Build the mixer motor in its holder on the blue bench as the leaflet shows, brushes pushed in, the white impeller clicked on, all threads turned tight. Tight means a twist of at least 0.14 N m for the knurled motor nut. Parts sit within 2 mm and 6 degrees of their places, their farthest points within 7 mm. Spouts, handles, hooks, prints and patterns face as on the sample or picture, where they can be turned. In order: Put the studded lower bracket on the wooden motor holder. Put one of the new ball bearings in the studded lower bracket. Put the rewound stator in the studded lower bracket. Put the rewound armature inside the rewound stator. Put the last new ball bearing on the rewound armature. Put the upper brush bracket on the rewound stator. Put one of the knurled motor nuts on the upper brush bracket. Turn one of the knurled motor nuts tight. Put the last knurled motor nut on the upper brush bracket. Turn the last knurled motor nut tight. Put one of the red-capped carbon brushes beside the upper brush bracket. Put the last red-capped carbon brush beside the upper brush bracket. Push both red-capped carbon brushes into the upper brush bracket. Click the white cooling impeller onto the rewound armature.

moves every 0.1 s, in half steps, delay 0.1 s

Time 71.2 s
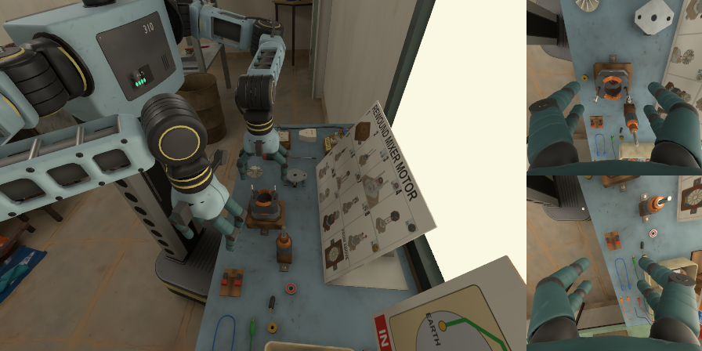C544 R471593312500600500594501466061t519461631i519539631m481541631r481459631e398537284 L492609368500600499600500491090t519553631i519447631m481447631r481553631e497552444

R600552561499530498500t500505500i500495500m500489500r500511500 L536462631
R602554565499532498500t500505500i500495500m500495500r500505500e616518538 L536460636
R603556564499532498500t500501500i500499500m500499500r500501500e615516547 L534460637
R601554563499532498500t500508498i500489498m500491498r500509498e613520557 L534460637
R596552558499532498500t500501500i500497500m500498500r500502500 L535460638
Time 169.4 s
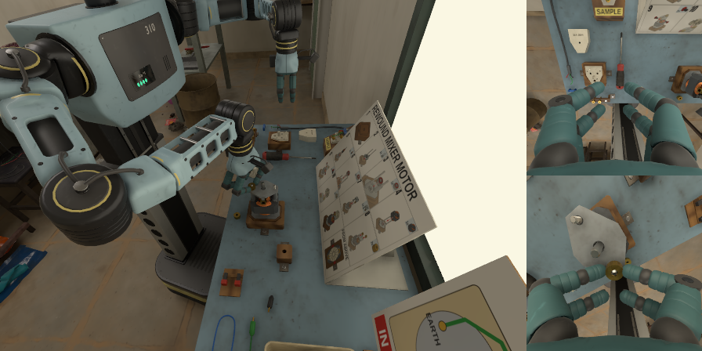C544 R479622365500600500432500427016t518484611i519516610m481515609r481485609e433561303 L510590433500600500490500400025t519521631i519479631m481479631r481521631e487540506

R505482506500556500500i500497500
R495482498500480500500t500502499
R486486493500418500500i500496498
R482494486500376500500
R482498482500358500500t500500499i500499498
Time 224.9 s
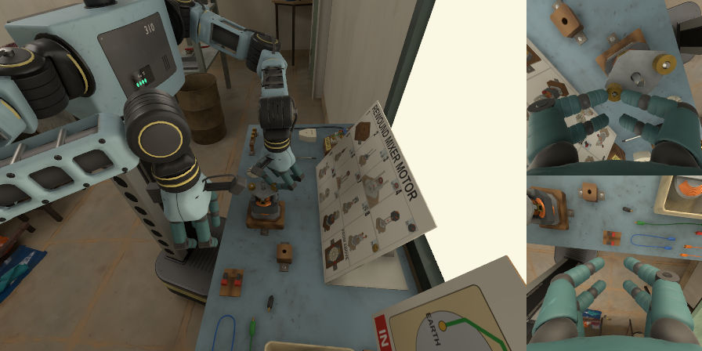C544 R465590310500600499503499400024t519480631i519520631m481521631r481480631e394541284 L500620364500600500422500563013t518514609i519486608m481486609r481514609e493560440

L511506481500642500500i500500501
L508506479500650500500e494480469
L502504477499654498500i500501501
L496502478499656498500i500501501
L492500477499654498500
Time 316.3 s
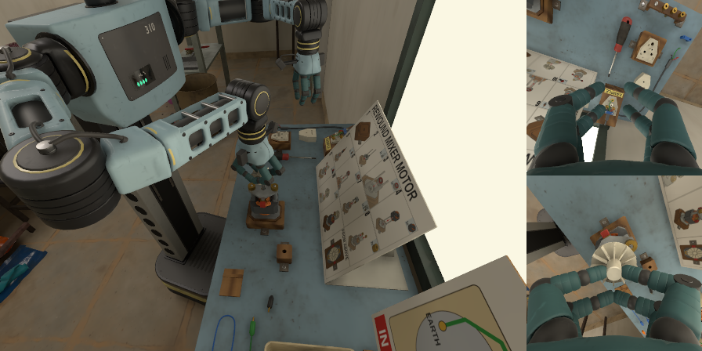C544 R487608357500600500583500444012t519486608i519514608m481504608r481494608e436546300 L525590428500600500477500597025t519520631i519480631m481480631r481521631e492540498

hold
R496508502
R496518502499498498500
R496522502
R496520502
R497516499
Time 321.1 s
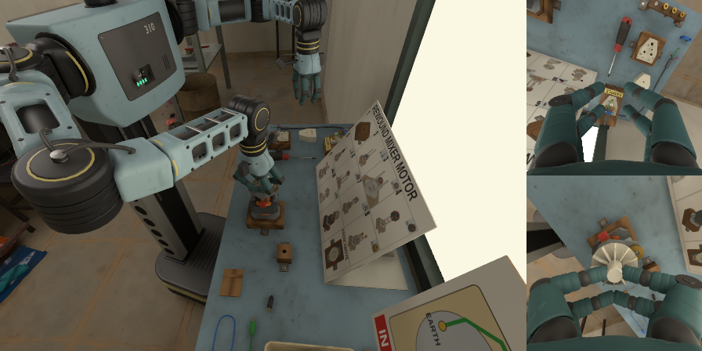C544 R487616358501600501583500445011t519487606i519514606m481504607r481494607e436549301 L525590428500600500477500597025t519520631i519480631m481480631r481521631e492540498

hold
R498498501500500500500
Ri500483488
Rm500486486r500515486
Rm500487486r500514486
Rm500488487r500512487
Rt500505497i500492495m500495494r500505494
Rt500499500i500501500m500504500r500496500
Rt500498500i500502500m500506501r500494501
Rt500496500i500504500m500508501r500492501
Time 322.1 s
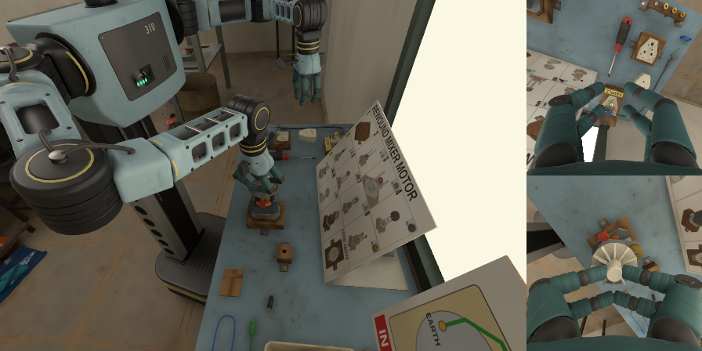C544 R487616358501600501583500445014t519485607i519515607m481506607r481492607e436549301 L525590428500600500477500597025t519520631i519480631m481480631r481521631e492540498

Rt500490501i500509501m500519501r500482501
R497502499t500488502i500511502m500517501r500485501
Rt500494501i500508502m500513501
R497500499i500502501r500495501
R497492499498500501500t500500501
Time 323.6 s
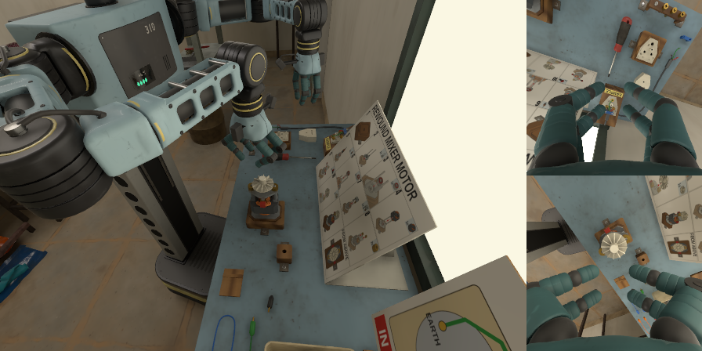C544 R487590357501600500583500445032t519476609i519524609m481524609r481476609e436539299 L525590428500600500477500597025t519520631i519480631m481480631r481521631e492540498

R498468501
hold
hold
hold
hold
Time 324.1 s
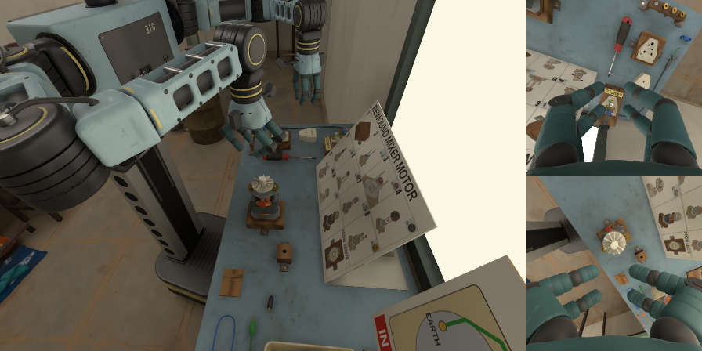C544 R487585358500600500583500445032t519476609i519524609m481524609r481476609e437537300 L525590428500600500477500597025t519520631i519480631m481480631r481521631e492540498

hold
hold
hold
hold
hold
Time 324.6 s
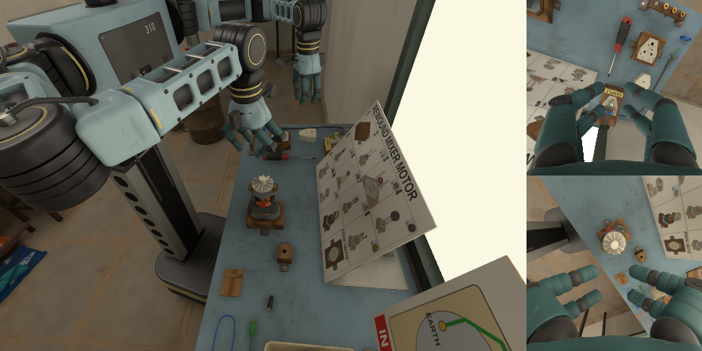C544 R487585358500600500583500445032t519476609i519524609m481524609r481476609e437537300 L525590428500600500477500597025t519520631i519480631m481480631r481521631e492540498

hold
hold
hold
hold
hold
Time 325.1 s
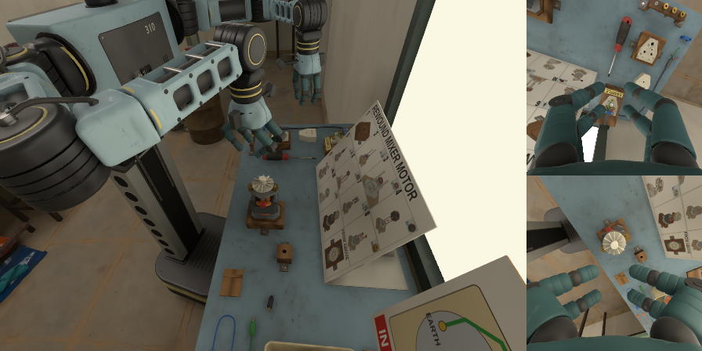C544 R487585358500600500583500445032t519476609i519524609m481524609r481476609e437537300 L525590428500600500477500597025t519520631i519480631m481480631r481521631e492540498

done
